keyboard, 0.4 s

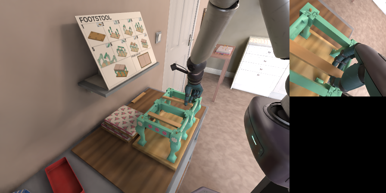R 227 434 610, -15 96 -23, 52 27 81, 21, tips 15 27 125, 24 64 126, 6 64 125, -10 43 56, -22 42 51. Base. Camera 659, 1 55 84, 100 -1 0

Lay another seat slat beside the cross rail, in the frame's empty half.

> d1 f6 s1 i2 j2 x15
